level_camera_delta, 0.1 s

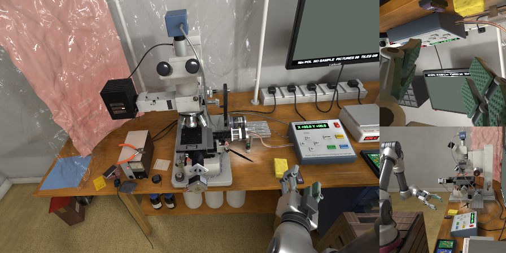R 261 563 346, 47 21 86, -72 -48 51, 63. Camera 663, -8 67 74, 99 12 0

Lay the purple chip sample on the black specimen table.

R508520506497485472500
